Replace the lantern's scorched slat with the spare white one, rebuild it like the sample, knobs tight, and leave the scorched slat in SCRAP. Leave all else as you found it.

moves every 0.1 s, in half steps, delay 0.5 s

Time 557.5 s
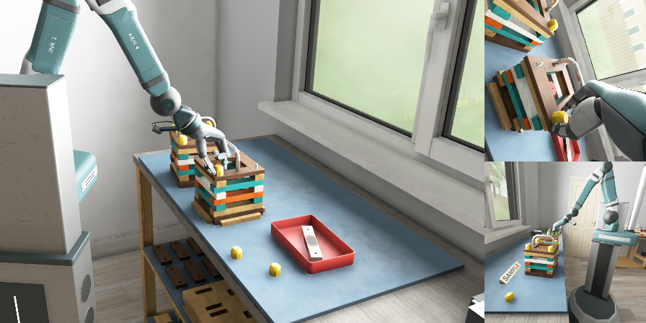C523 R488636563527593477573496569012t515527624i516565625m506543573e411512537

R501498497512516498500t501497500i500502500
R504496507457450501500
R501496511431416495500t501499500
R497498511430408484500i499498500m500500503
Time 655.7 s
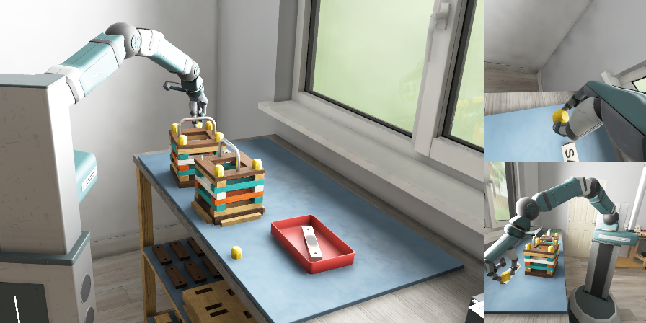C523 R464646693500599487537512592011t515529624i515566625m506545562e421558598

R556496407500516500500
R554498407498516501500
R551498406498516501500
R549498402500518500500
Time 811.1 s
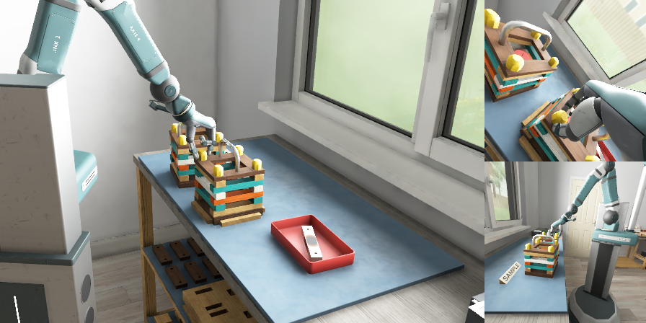C523 R476635588510599491573499568013t515527624i515566624m507543571e408512543

R502500487568594524500t502500500i501500500m500500502
R501500490540552510500t502498500i501503500m500500502
R501498502484478495500
R500496509445426482500i500501500
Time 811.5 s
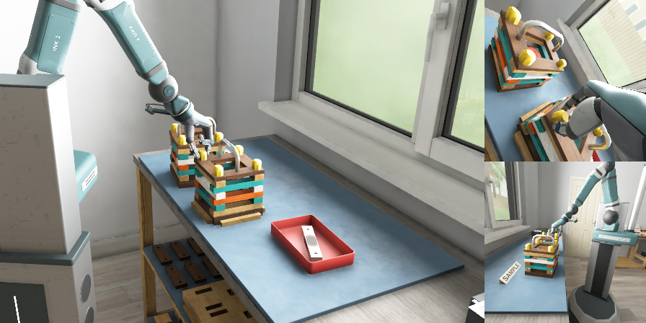C523 R476635588508599492575499566010t515529624i516565624m507543568e408512543

R497498511437408473500t501500500
R494500510443406463500i500492501m499500506
R489502508449406453500t501511498i501493499m499500504
R491502505475448471500t502523493i502483494m500500501
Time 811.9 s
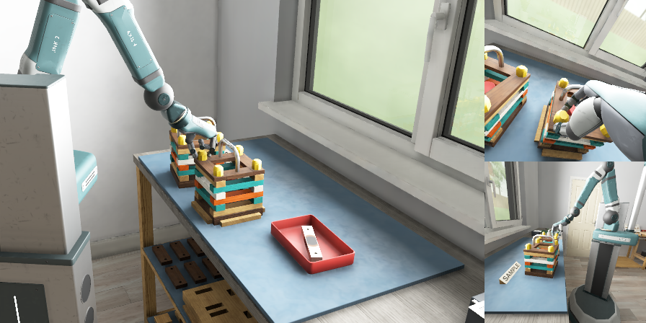C523 R476635588497595531599499512013t514527624i516567625m507543568e409512541

R500500500512522514500t503532488i504475489m500500497
R510496497538574541500t503529489
R510496492553594542500t504530489i503473489m500500497
R506498490561596533500t503516496i500486496m500500499
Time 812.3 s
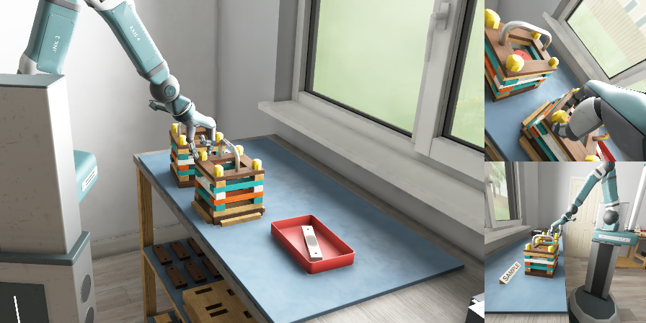C523 R476635588510599491573499568014t515526624i516567625m507543570e408512543

R504500486568594524500t502500500i498500500m500500502
R504498491t504497500i497503500m500500502
R504496503485480497500t503497500
R501496511445426482500i499501500
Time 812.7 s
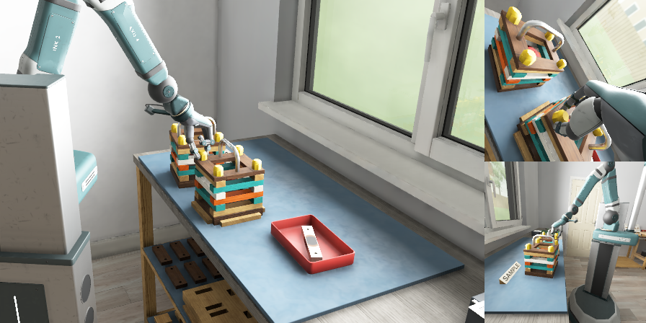C523 R475636588509599492575499566009t514529624i519564625m506543570e408512543

R497498511437408473500i499500500
R491500509443406463500t500501500i499499500
R489502508451406452500
R489502506463428457500
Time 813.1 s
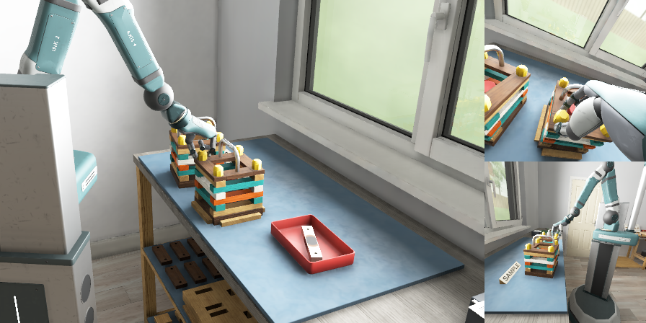C523 R476635588497595531599499513012t513528624i519567625m506543571e409512541

R493502504483466477500
Rt500502499
R500500500500500500500
hold
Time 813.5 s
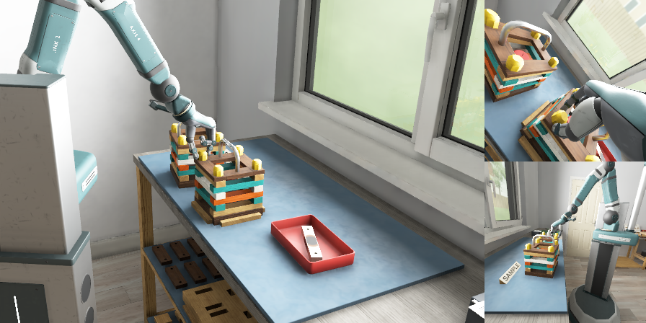C523 R476635588510599491573499568014t515526624i517567625m506543571e408512543

hold
Rt501505500i499495499m500500503
R501500502503506505500t501509498i499490497m500500499
R506498499518538524500t501509498m500500497
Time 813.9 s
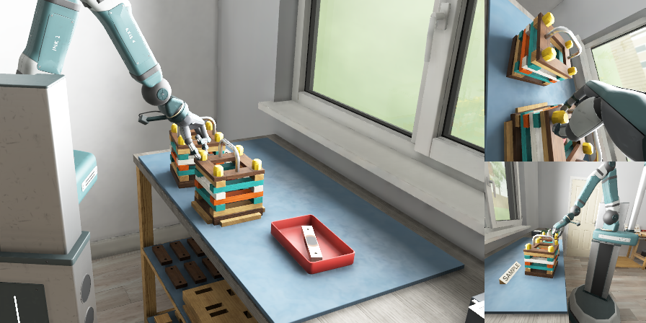C523 R475635588534592482547500588014t515526624i517567625m506543571e407512543

R511498496537572543500t501510498m500500497
R511498492550590546500m500500497
R508498489555594538500t501508499i501494499
R504500486563594527500t500502500i500498500m500500499
R501502486560580517500t500499500i500501500m500500502
R502500495513516502500t501498500i500501500m500500502
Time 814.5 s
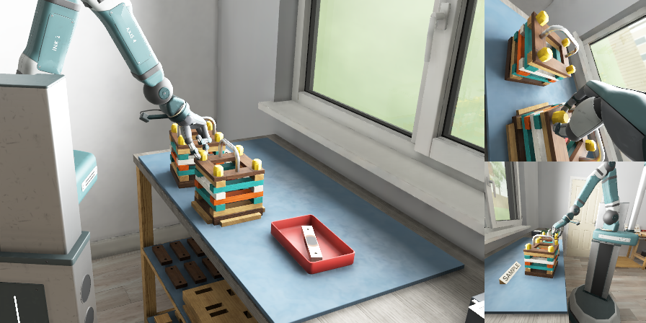C523 R475635588525596484557499582012t514527624i516565625m506543570e408512543

R501498506460448490500
R500498512437414477500
R495498512439406467500t501505500i500496500m500500505
R489500508446406456500t501501500
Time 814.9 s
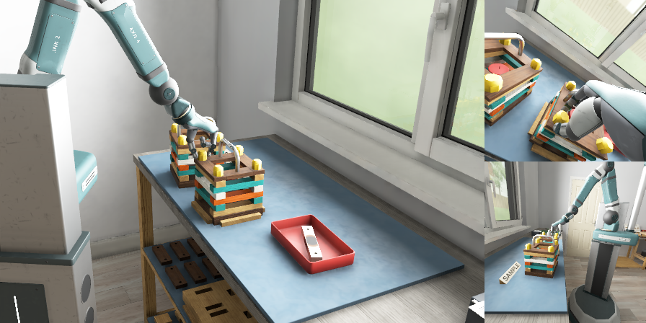C523 R476635588496598520596499527012t513527624i516565625m506543568e409512542

R488502507457420455500i500499500
R496500502492484490500t500509498i501492498m500501500
R506498499526552531500t501518495i502483494m500500497
R511498494547586545500t503525492i504477491
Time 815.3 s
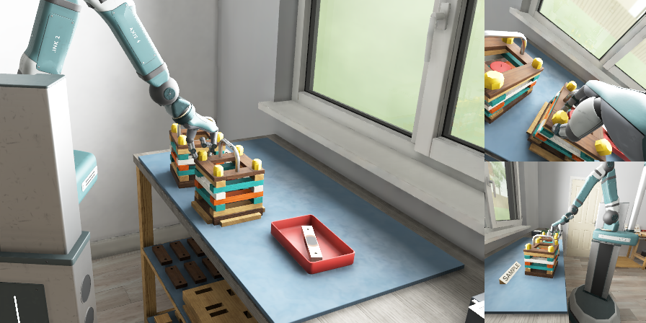C523 R476635588499600505589499546015t514525624i516567625m506543569e409512542

R508498489556596540500t503518495i503483495
R502500487564594529500t502506499i501495499m500500501
R500502488561580516500t502498500i499502500m500500502
R501500497513516502500t502496500i499504500
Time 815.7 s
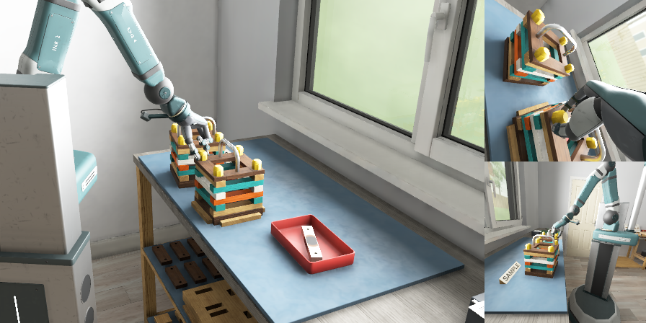C523 R475635588524596484558499581013t515527624i515566625m506543574e408512543

R501496506460448490500
R499496510437414477500
R494498510439406467500t501505500i499496500m500500501
R490502508446406456500t501507500i500491500
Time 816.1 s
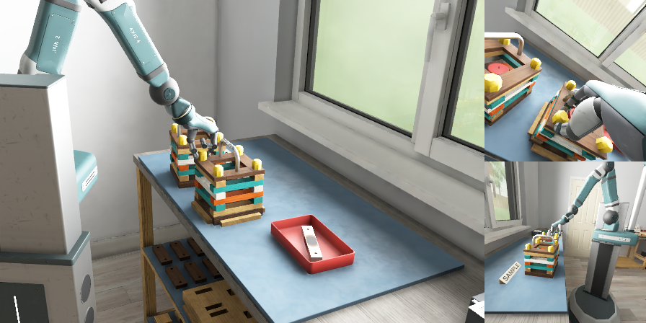C523 R476636588495598520596499527011t512528624i517565625m507543571e409512542

R489502506459420454500t501502500i500498500
R497500504492484490500t501509498i502492497m500501499
R506498499526552531500t501518494i503483493m500500497
R511498494547586545500t502523492i503478492
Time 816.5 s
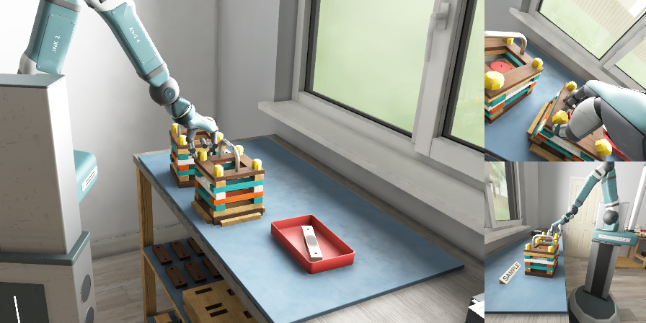C523 R476635588499600505589499546016t514524624i516569625m507543573e409512542

R507496492555594538500t503517495i502485495
R502498487565594526500t502505499i501496499m500500501
R502498487561580516500t501498500i500502500m500500502
R500496496513518502500t502496500i500503500
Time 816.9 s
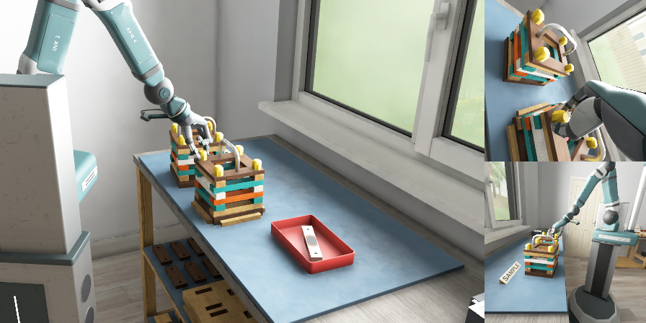C523 R476635588524596484558499581012t515527624i516566625m507543574e408512543

R501496506460448490500
R500498512437414477500i500501500
R494500510439406467500t501504501i499503501m499500501
R489500508446406456500t501505500i500498500
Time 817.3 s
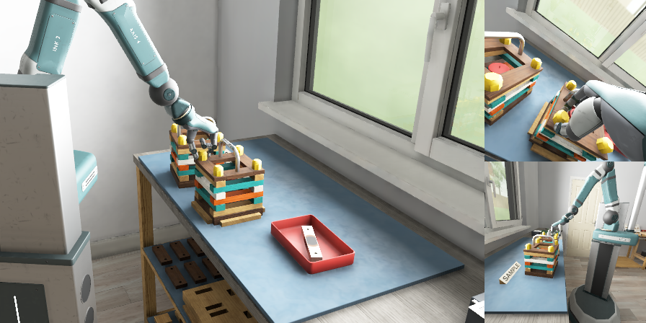C523 R476636588496598520596499527010t513529624i516564625m507543571e409512542

R488500507457420455500t502514497i501488497m500500498
R496500502491484491500t502522493i503478493m500500497
R508498498526554531500t502522492i503478492m500500497
R511498494547588545500t502523492i503478492m500500497
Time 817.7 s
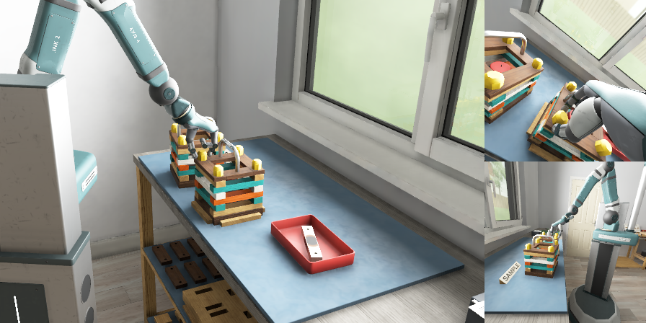C523 R476635588499600505589498546016t515525624i516567625m507543573e409512542

R509498491557594537500t502517495i502484495
R505498488565594526500t501506499i500495499m500500501
R502498487560580517500t501499500i500502500
R501498497511516503500t502498500i500502500
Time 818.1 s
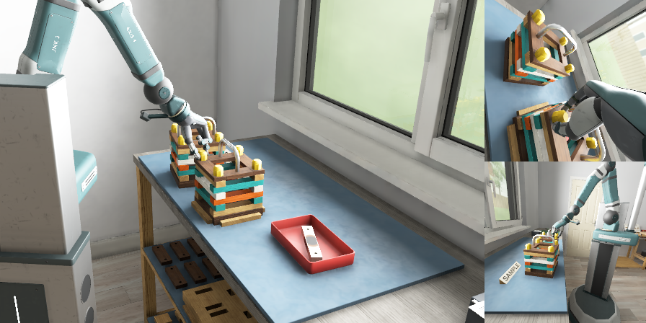C523 R475635588524596484558499581011t516529624i516566625m506543572e408512543

R501496506460448490500
R500498512439414476500t501500500
R494500510439406467500
R489502508446406456500
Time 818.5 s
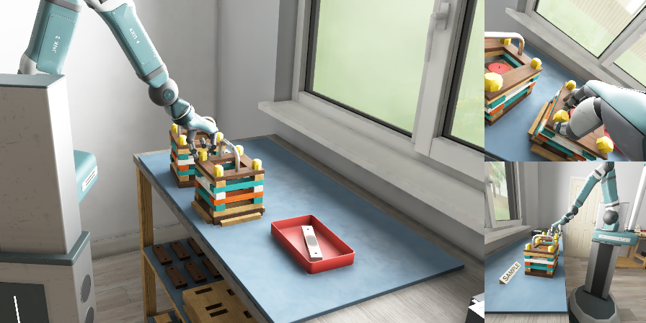C523 R476636588496598520596499527010t514529624i517565625m506543569e409512542

R488502507455414452500
R491502505473446467500t500502499
Ri500499500
hold
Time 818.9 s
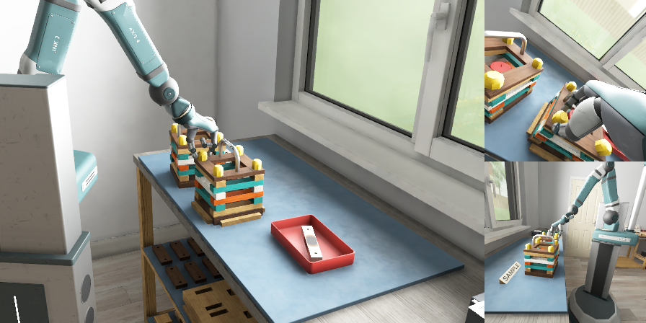C523 R476635588499600505589498546015t516525624i516567625m506543571e409512542

R498500501500500500500
hold
Rt500498501i499497501m500500503
Rt500502500i499499500
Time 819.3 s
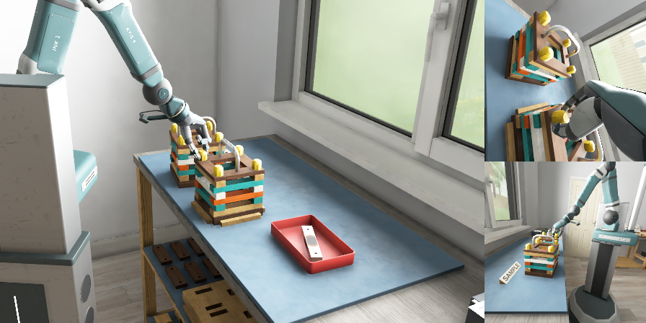C523 R475635588533593482548500588014t515526624i516567625m506543571e407512543

R503500501503508505500t501512498i501490497m500501500
R506498499519538526500t502521494i503481493m500500497
R511496496536572544500i502483494
R511496492550590546500t503520494i502483494m500500497
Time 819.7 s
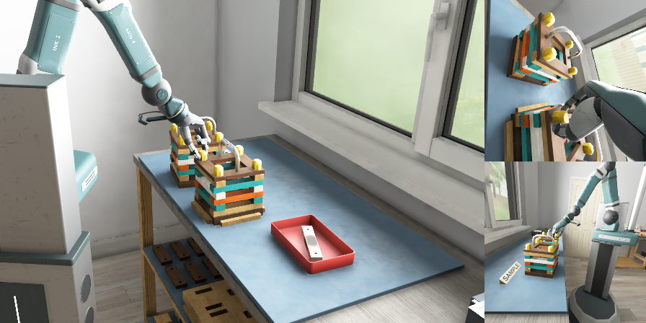C523 R475636588534592482547500588014t515526624i516567625m506543571e407512543

R508498489557594537500t502516495i501486495
R504498486563594527500t501505499i501495499m500500501
R501498486560580517500t500498500i500501500
R500498496513516502500i500502500
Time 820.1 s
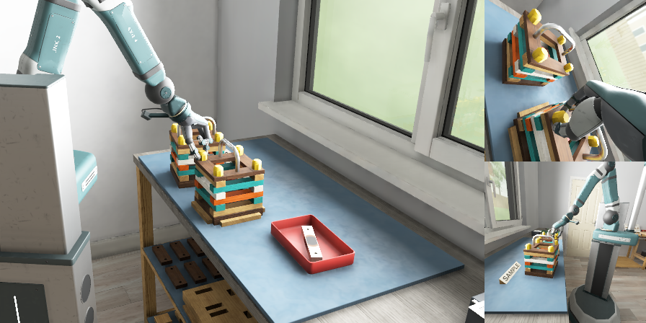C523 R475636588519597486563499577011t514528624i517564625m506543571e408512543

R501496506460448490500i500501500
R500498512437414477500
R494500510439404467500t501501500i499502500m500500503
R489500508446406456500t501510498i500493498m500500502
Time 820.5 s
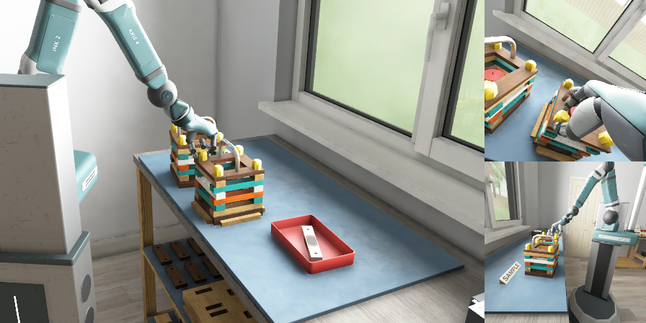C523 R476636588496597526598499519011t514528624i517565625m506543570e409512542

R488500507459420454500t502519495i501484495m500501498
R497500504492484490500t503524493i503478493m500500497
R508498498526552531500t502522493m500500497
R511498494547586545500t502523493m500500497
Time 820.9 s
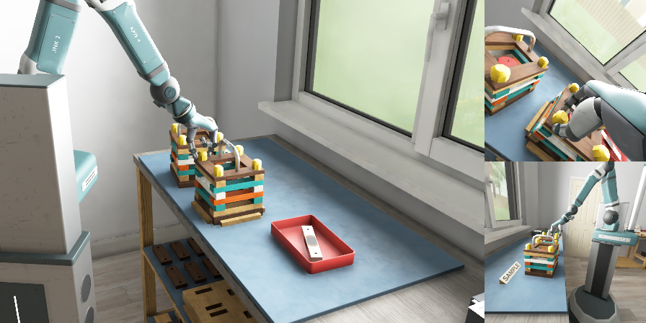C523 R476636588502600500584499554014t515525624i517567625m506543571e409512542

R507498492556596540500t502517495i501485495m500500498
R505500488564596529500t502506499i500495499m500500501
R502502487561580516500t502499500i500501500
R503500496513516502500t502498500i500502500
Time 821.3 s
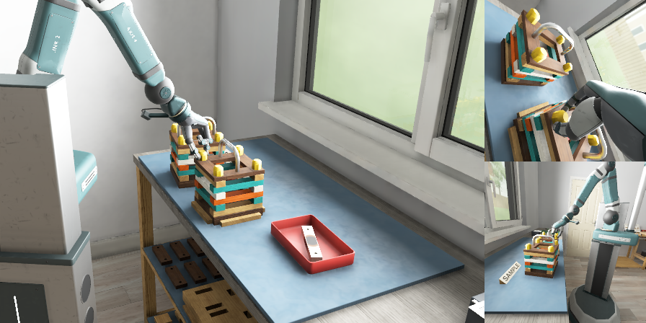C523 R475636588520597486563498578010t515529624i516565624m506543570e408512543

R501498506460448490500
R500498512437414477500
R494498510439406467500i499497500m500500504
R490500508446406456500t500504500i499499500
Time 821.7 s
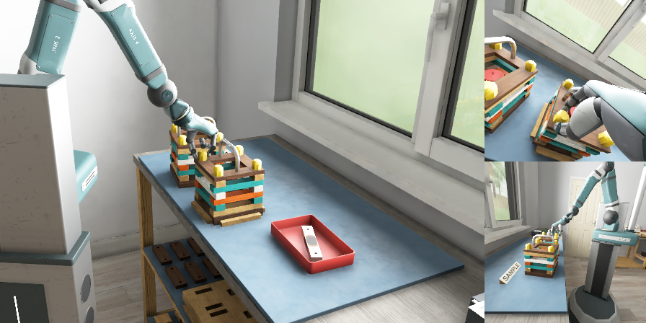C523 R476636588496597526598499519011t513528624i516565625m506543569e409512542

R488502507459420454500t501513497i501490498m500500501
R496500502492484490500t502522494i503482494m500500497
R506498499526554531500t502523492i503479492
R511498494548588547500t503523492i503478492m500500497
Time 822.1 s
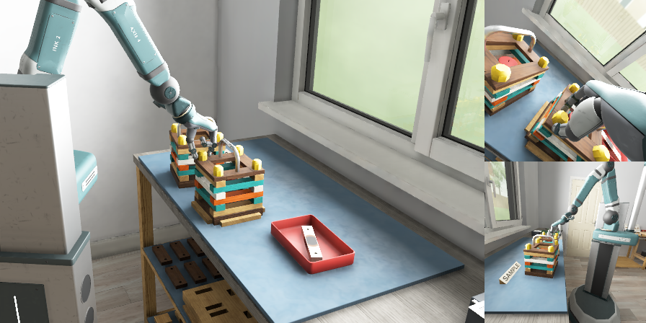C523 R476636588502600500584499554015t515525624i516567625m506543570e409512542

R509498491556594540500t502518495i502484495
R505500488563594527500t501506499i501495499m500500501
R502500487561580516500t501499500i500501500
R501498497513516502500t502498500i500502500
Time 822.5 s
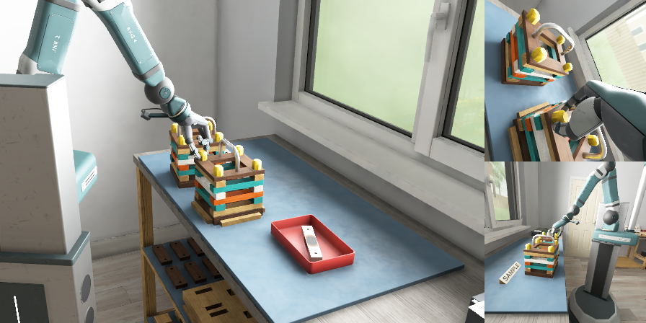C523 R475636588520597486563498577011t515529624i516565625m506543571e408512543

R501498506460448490500
R500498512437414477500
R494500510439406467500i499497500m500500504
R489500508446406456500t500504499i499499500
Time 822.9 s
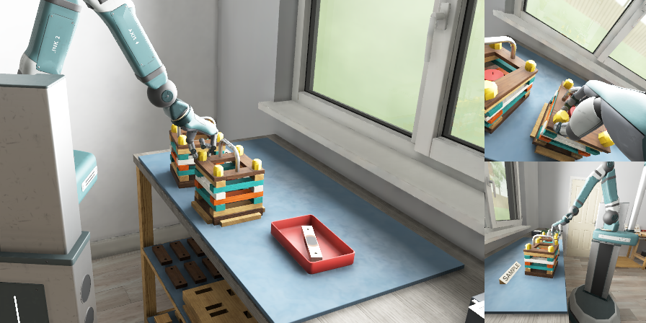C523 R476636588496597526598499519011t513528624i516566625m506543570e409512542

R488502507457420455500t501514497i501490498m500501500
R496500502491484491500t502522494i503482494m500500497
R508498498526552531500t502523493i503478492
R511498494547588545500t502523493i503478492m500500497
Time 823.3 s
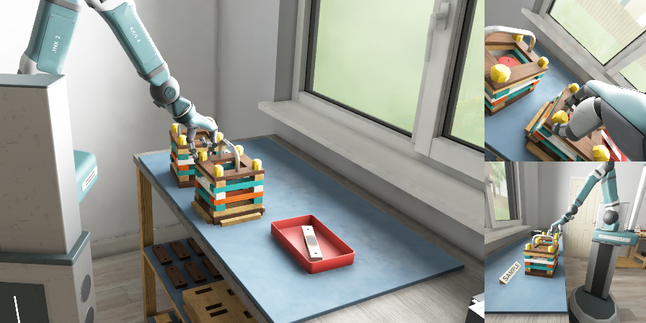C523 R476635588502600500584499554015t515525624i516567625m506543571e409512542

R509498491557596537500t501517495i502484495m500500498
R507500487565594526500t501506499i501495499m500501500
R502500487560580517500t501499500i500502500m500500502
R502498495511516503500t501498500i500503500
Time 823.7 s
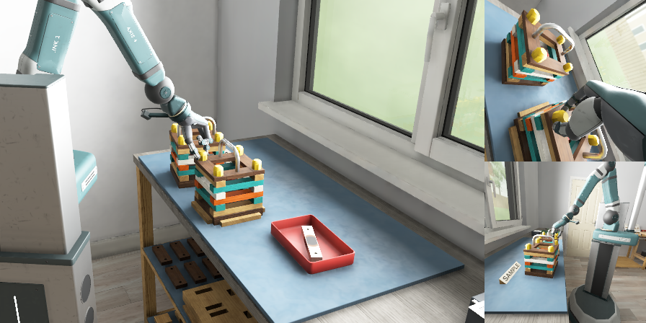C523 R475636588519597486563499577011t516529624i516566625m507543571e408512543

R501498506460448490500
R500498512437414477500
R495500512439406467500i500499500
R489500508446406456500
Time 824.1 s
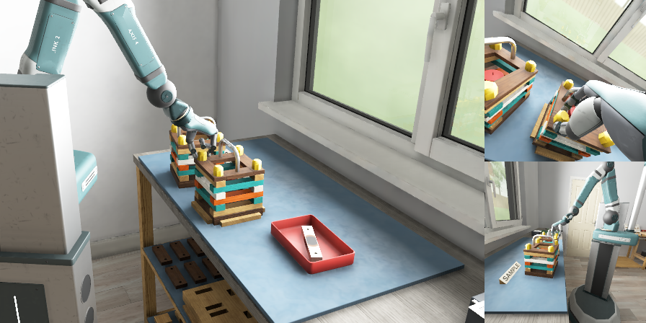C523 R476636588496597526598499519011t515528624i517565625m507544570e409512542

R488502507455414452500
R491502505473446467500t500502499
hold
Rt499501499
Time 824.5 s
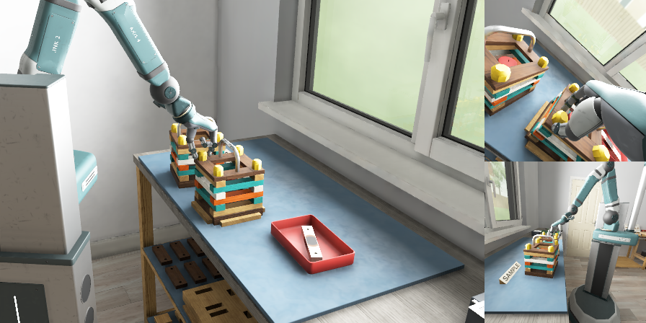C523 R476635588502600500584499554015t516525624i517568625m507543571e409512542

R498500501500500500500t499501500
hold
Rt499498501i498497501m500500503
Rt500502500i499499500
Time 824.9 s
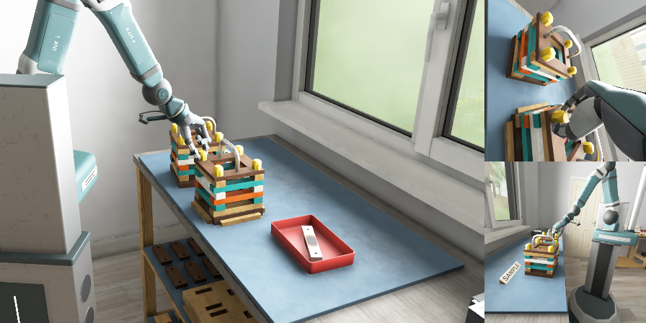C523 R475635588534592482547500588014t516526624i517567625m507543571e408512543

R503500501503508505500t501512497i501490497m499500500
R506498499520538523500t502521494i503482493m500500497
R511498494537572543500t501516496i501487496
R511498492548590547500t502517496i501486496m500500497
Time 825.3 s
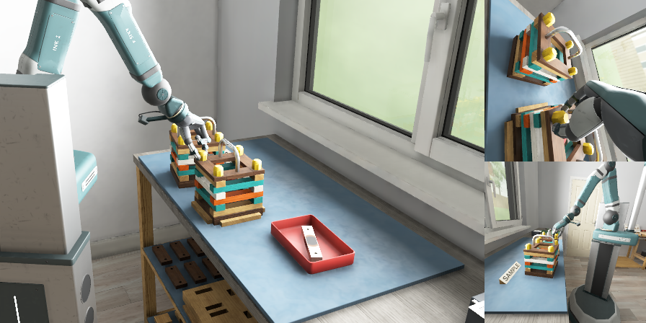C523 R475636588534592482547500588014t515526624i517567625m507543571e407512543

R508498489555594538500t502512497i501490497
R504500486563594527500t501504499i501496499m500500501
R501502486560580517500t500498500i501501500
R502500495513516502500
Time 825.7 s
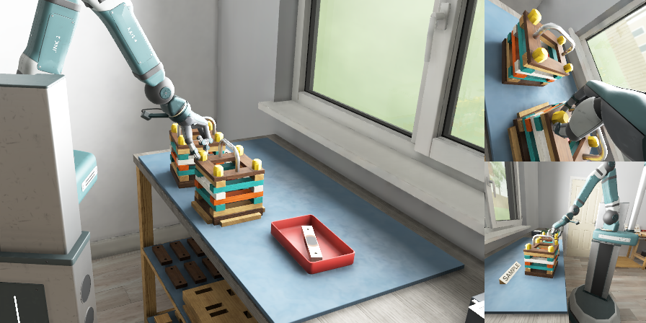C523 R475636588519597486563498578011t514528624i517564624m506543572e408512543

R501498506460448490500
R500496512437414477500
R494498510439406467500t501502500i499500500m500500503
R489500508446406456500t502510498i500493498m500500501
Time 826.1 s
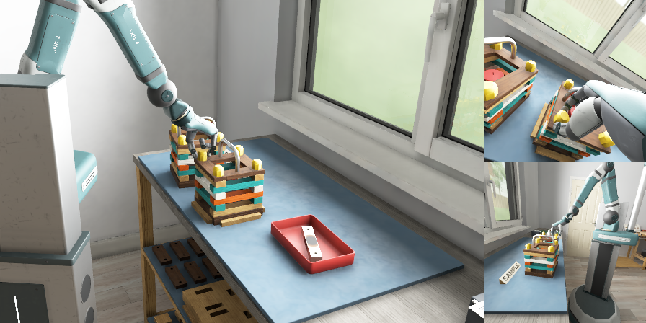C523 R476636588496597526598499519012t514528624i516566625m506543570e409512542

R489502508459420454500t502517496i501486496m500500497
R497500504492484490500t501513497i501488497m500500497
R506498499526552531500m500500497
R511498494547588545500t501515496i501487496m500500497
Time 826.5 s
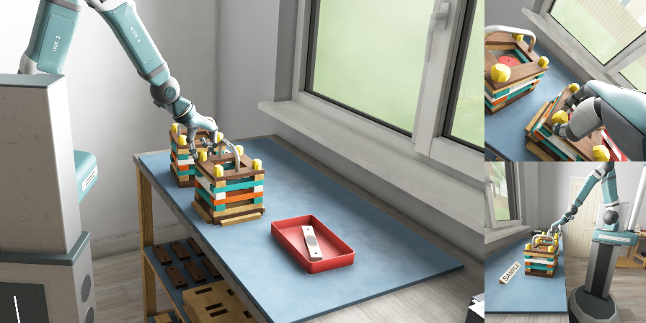C523 R476636588502600500584499554015t514525624i517567625m506543571e409512542

R509498491556596540500t501512497i501490497m500500498
R504500486564594529500t501504499i500497499m500500501
R501500486560580517500t501499500i500502500
R500498496513516502500t502498500
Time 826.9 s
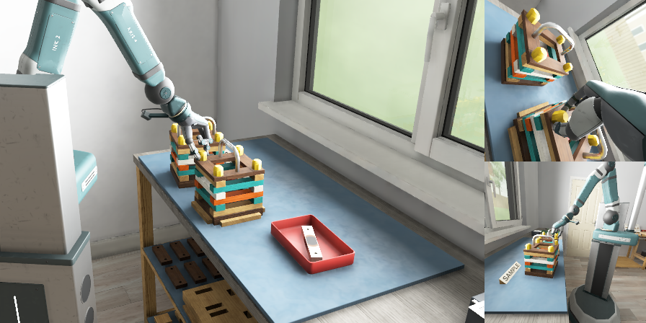C523 R475636588519597486563498578011t515528624i516565625m507543570e408512543

R501498506460448490500
R500498512437414477500
R495500512439406467500t501501501i500503501m500500505
R489500508446406456500t501509498i501494499m500500503
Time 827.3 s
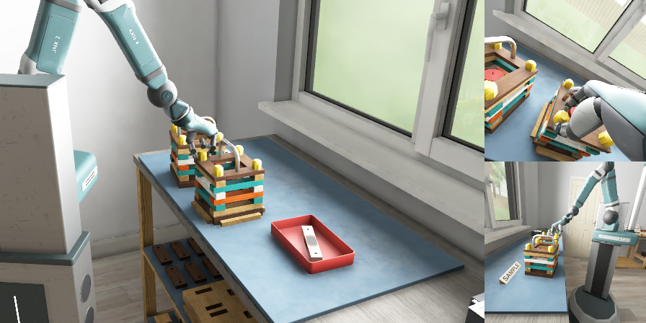C523 R476636588496597526598499519012t513528624i515566625m507543569e409512542

R488502507457420455500t502518495i502485496m500500499
R497500504492484490500t502524492i503478493
R508498498526552531500m500500497
R511496494547588545500t502523493i503480493m500500497
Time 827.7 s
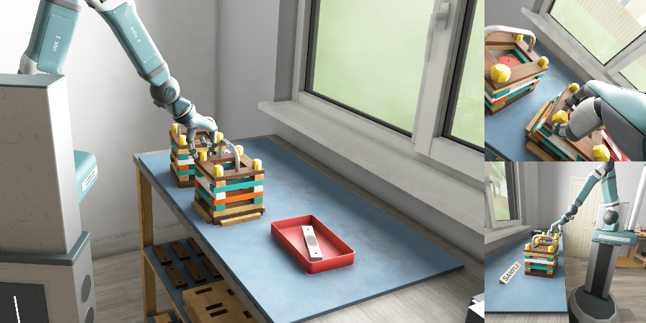C523 R476636588502600500584499554015t515525624i516567625m507543570e409512542

R509496491558596539500t502517495i502485495
R505498488566594528500t501506499i500495499m500500501
R502498487560580517500t501499500i499501500
R503496496511516503500t502498500i500502500
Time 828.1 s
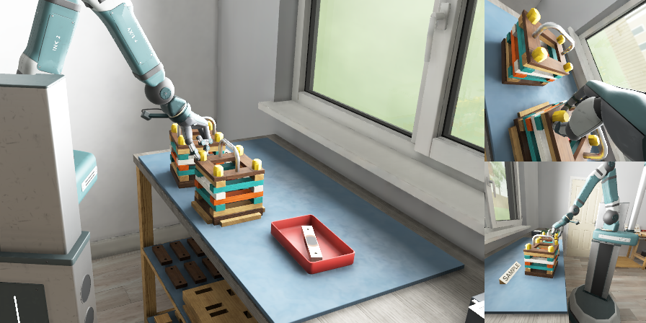C523 R475636588519597486563499578010t515529624i516565624m507543570e408512543

R501496506460448490500i500501500
R499496510439414476500
R494498510439406467500i499497500m499500504
R489502508446406456500t500504500i499499500
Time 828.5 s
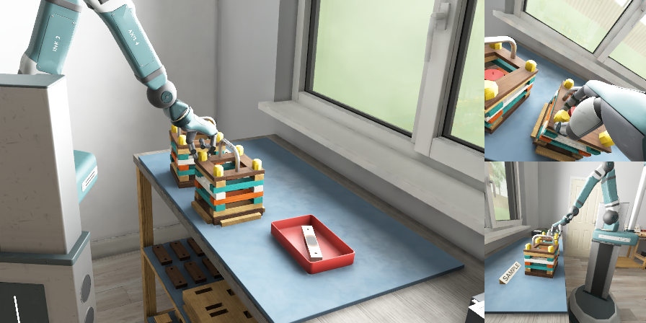C523 R476636588496596526598499519011t514529624i517565625m507543569e409512542

R488504507457420455500t501514497i501490497m500500501
R496502502491484491500t501522494i502481494m500500497
R508498498526552531500t501523492i503478492
R511496494547588545500t502523492i503478492m500500497
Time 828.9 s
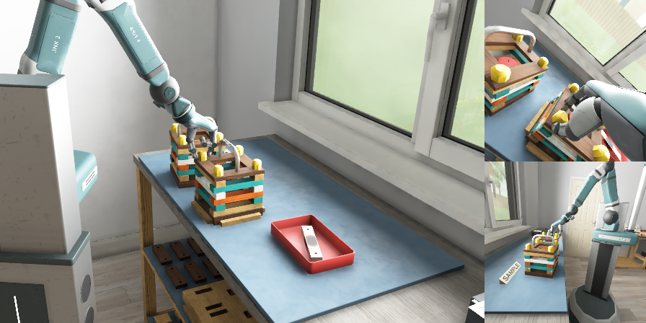C523 R476635588502600500584498554014t516526624i516567625m507543570e409512542

R509496491558596539500t501515496i502486496
R505498488565594526500t501505499i501496499m500500501
R502498487560578517500t501499500i500502500
R503498496511516503500t502498500i500503500
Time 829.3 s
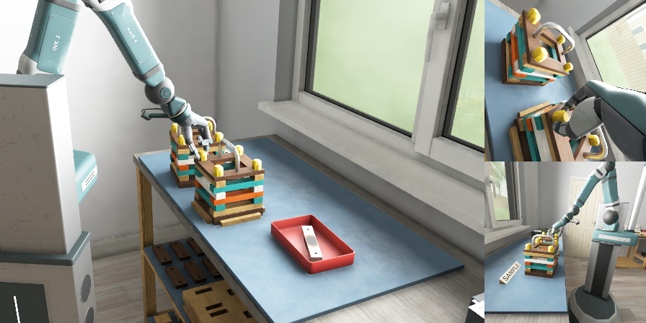C523 R475636588519597486563499577010t516529624i516565625m506543571e408512543

R501496506460448490500
R499496510439414476500
R494498510439406467500i500499500
R489502508446406456500
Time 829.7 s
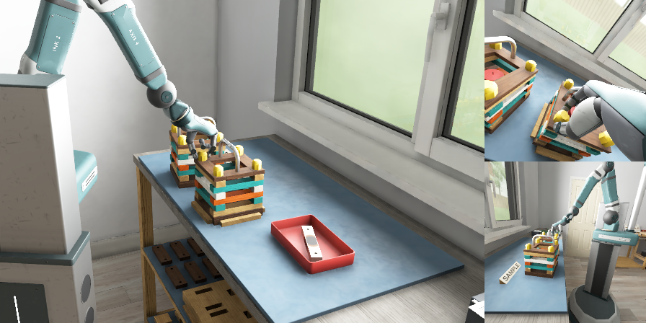C523 R476636588496597526598499519011t514529624i516566625m506543570e409512542

R489504508455414452500t499501499
R491502505473446467500
hold
hold
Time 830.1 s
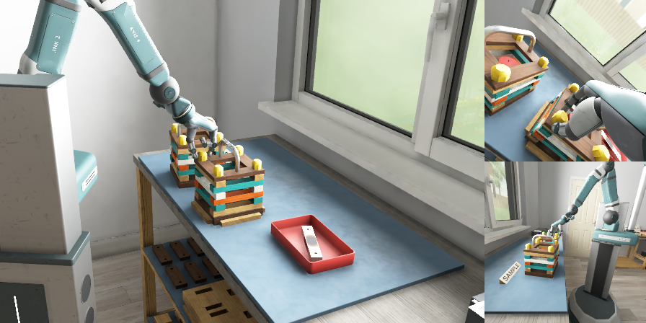C523 R476635588502600500584498554015t516526624i516568625m506543571e409512542

R499500503500500500500
hold
R500500500t499498501i499496501m500500504
Rt500502500i500498500m500500503
